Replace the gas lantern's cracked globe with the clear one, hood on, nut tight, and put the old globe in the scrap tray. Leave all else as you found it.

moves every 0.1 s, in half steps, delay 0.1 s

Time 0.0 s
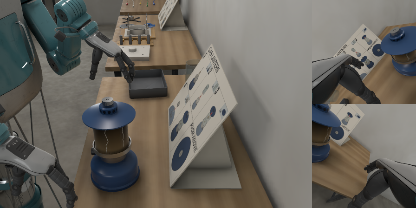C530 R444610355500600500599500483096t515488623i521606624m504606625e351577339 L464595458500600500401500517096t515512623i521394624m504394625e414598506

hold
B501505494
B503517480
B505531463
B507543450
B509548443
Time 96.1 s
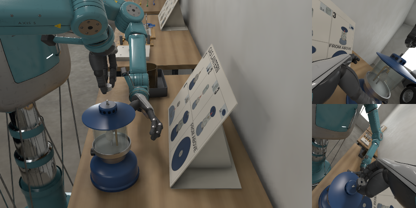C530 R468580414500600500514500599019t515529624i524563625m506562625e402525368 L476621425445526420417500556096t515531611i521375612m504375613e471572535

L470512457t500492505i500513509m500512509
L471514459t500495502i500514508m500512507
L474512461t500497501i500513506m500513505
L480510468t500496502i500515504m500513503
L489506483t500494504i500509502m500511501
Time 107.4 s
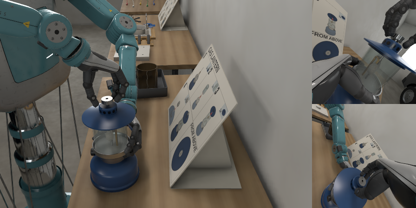C530 R467589413500600500577500564037t515521624i524573625m506573625e392516363 L468625414446526420417499556095t515511623i522396624m504405626e466579527

R499500498500432500500
R500500500500416500500
R501500502500402500500e556546528
R501500502500394500500
R503500501500390500500e584520563
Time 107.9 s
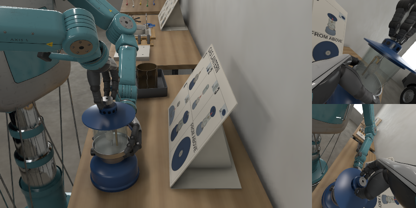C530 R467589413500600500509500600037t515521624i524573625m506573625e402529368 L468625414446526420417499556095t515511623i522396624m504405626e466579527

R503502501500390500500
R501502502499390498500
R501502502497390499500e574502588
R502500499496398500500
R502498499496416500500
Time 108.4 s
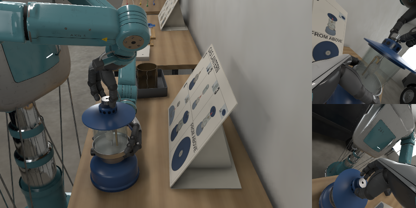C530 R468589413500600502421499562037t515521624i524573625m506573625e422532389 L468625414446526420417499556095t515511623i522396624m504405626e465579527

R500500500496442500500
R501500497496470500500
hold
hold
hold
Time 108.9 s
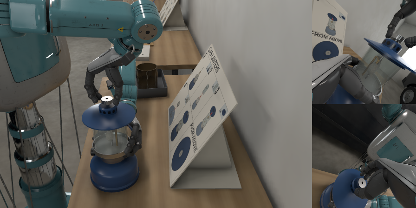C530 R468589413500600500408500538037t515521624i524573625m506573625e425532394 L468625414446526420417499556095t515511623i522396624m504405626e465578527

Rt500505500i500496500m500496500
Rt500510500i500490500m500490500
R503500501500502500500t500503500i499499500m500499500
Rt501508499i499497499m500497499
Rt501512497i499495498m500496498
Rt501516496i499491498m500492498
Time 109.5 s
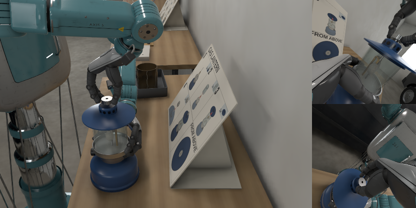C530 R468589413500600500408500539024t515528624i523567625m506567625e425532395 L468625414446526420417499556095t515511623i522396624m504405626e465579527

R500500500500502500500
R500500500500506500500
R500500500500524500500m500494498
R500500500500548500500t501514496e480496468
R500500500500576500500m500493498
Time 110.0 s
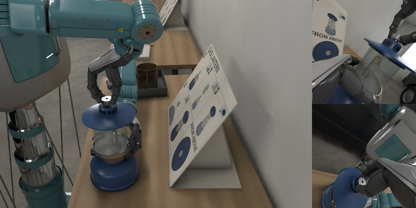C530 R468589413500600500414500551020t515530624i523564624m506565625e424532392 L468625414446526420417499556095t515511623i522396624m504405626e465578527

R499500498500596500500
R499500498502604499500e431492413
R500500500502606499500
R500500500500606500500
R499500498500606500500e419482435
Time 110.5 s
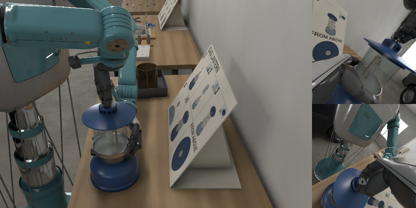C530 R468589413499600500486500599020t515530624i523564625m507566625e406530371 L468625414446526420417499556095t515511623i522396624m504405626e466578527

R499502498499606498500
R501502497499604498500e435454463
R501500497501588497500
R501500497502570499500e480436501
R501502497500562500500
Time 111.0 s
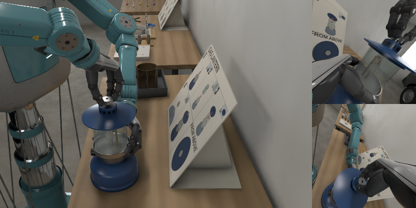C530 R468589413500600500568500573020t516531624i524565625m507566625e392518363 L468625414446526420417499556095t515511623i522396624m504405626e466578527

R501502497498558501500
R499502498498554501500e502462513
R499502498500554500500e496502497
R501502497500554500500
R501502497500564500500
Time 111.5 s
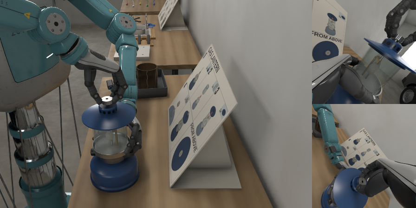C530 R468589413500600501595500530020t516531624i524565625m507566625e392510365 L468625414446526420417499556095t515511623i522396624m504405626e466578527

R501502497498582501500
R501502497498596501500
R501502497500602500500e562504541
R501502497499606498500
R501502497498606501500e576504565
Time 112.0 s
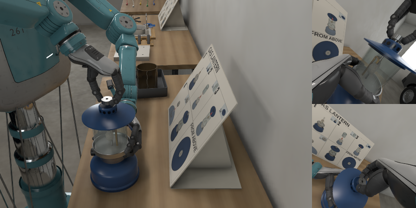C530 R468589414500600501588500452020t516530624i524564625m507565625e405513373 L468625414446526420417499556095t515511623i522396624m504405626e466578527

R501502497498606501500
R500502496498608501500e564516567
R498502496498600501500
R499502498499582503500
R499500498501558502500
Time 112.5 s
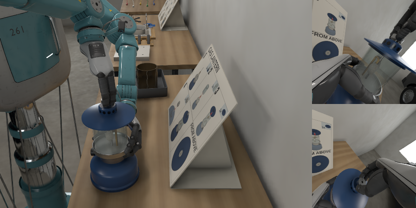C530 R468589414501600500514500401020t516530624i523564624m507565625e420517388 L468625414446526420417499556095t515511623i522396624m504405626e466578527

R497500499501528502500
hold
hold
R500500500500500500500
hold
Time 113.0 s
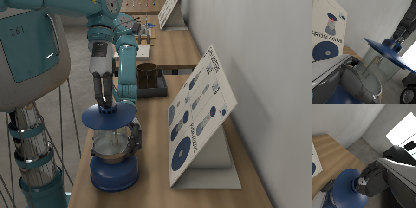C530 R468589414501600500495500400020t516530624i523564624m507565625e421518390 L468625414446526420417499556095t515511623i522396624m504405626e466578527

hold
hold
R500500500500500500500
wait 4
R497500499t501508498i500498500m499496499
R496500497t500501500i500499500m500499500
R496502497501500502500t500499500i500501500m500501500
R496502497501496502500t500499500i500502500m500502500
R497502499500476500500t500499500i500503500m500503500
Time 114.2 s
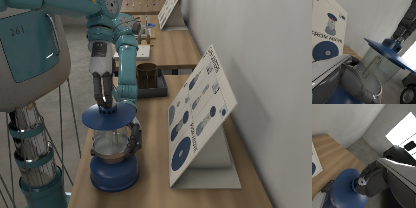C530 R468589413500600500495500400023t516527625i524565625m507565625e421518390 L468625414446526420417499556095t515511623i522396624m504405626e466578527

R499500498500450500500t499499500i500503500m500503500
R499500498500424500500t499494499i500506500m500506500
R500500500500404500500t499493499e450476444
R498500501502396499500t499495500
R498498501502394499500t500498500i500502500e430488434
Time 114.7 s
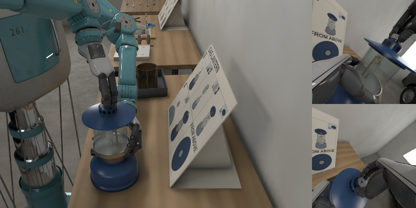C530 R468589413500600500555500416036t515521624i524571625m507572625e411514378 L468625414446526420417499556095t515511623i522396624m504405626e466578527

R500500500500394500500
R500498500500396500500t500501500e425498443
R499500498503398501500
R499500498503402501500e448490472
R501500497502418499500e471478490
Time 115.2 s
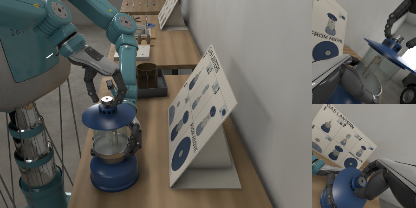C530 R467589413499600500600501498037t515520624i524573625m506573625e394513365 L468625414446526420417499556095t515511623i522396624m504405626e466578527

R504496498502434499500
R504498498502442499500
R504498498502444499500e492524488
R504500498500442500500
R501500497500440500500
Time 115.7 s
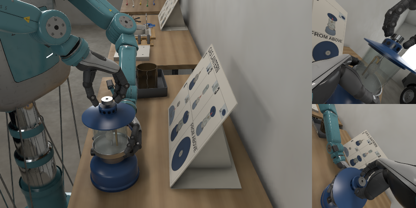C530 R468589413500600500584500554037t515521624i524573625m506573625e392515364 L468625414446526420417499556095t515511623i522396624m504405626e466578527

R500500500500438500500
R498500501500426500500
R501500502500410500500
R503500501502400499500e562538536
R501500502500396500500
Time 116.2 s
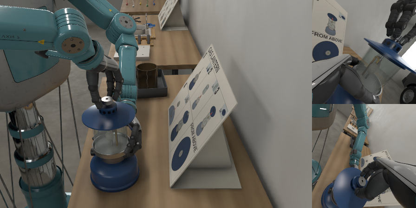C530 R468589413499600500529500596037t515521624i524573625m506573625e400529367 L468625414446526420417499556095t515511623i522396624m504405626e466578527

R501500502500394500500
R501502502500394500500e582508578
R501502502497394499500
R502500499496392497500
R502500499496404500500
